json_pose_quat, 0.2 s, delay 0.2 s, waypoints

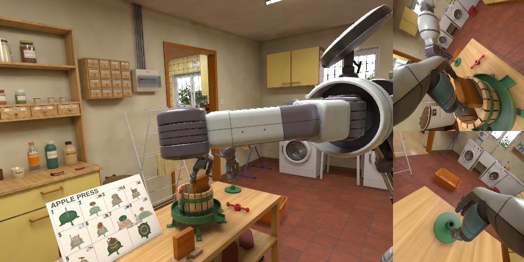R 826 -195 85, 0 1 -100, 26 -97 0, 51, tips 22 22 153, 34 94 155, 9 94 154. L 635 256 256, 34 3 -94, -13 99 -2, 60, tips 21 -2 154, 21 -109 155, 9 -56 78. Camera -216 1003 628, 75 -65 -14, -66 -75 -5
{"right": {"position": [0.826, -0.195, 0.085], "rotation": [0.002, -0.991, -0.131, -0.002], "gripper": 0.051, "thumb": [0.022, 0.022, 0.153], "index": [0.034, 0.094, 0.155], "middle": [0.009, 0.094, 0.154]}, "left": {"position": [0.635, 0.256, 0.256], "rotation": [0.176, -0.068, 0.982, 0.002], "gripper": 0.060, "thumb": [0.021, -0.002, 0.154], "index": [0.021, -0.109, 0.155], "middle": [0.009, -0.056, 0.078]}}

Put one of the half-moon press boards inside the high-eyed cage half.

{"right": {"position": [0.829, -0.196, 0.087], "rotation": [0.003, -0.991, -0.131, -0.003], "gripper": 0.052, "thumb": [0.021, 0.023, 0.153]}, "left": {"position": [0.635, 0.256, 0.211], "rotation": [0.176, -0.064, 0.982, -0.003], "gripper": 0.045, "thumb": [0.021, -0.018, 0.154], "index": [0.022, -0.095, 0.155], "middle": [0.009, -0.055, 0.079]}}
